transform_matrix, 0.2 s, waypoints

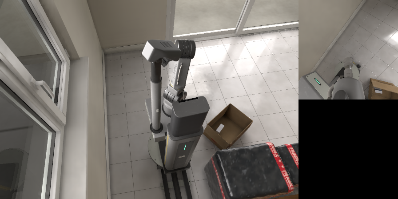R 410 32 934, 26 46 -85, 74 -66 -13, 40. Base. Camera -622 282 2154, 52 -9 -85, -21 -98 -3
matrix: 0.625 0.735 0.263 0.410 0.590 -0.665 0.458 0.032 0.512 -0.131 -0.849 0.934; gripper: 0.040
base: 0.000 0.000 0.000

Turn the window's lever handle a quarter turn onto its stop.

matrix: 0.564 0.788 0.245 0.411 0.650 -0.608 0.457 0.086 0.509 -0.098 -0.855 0.941
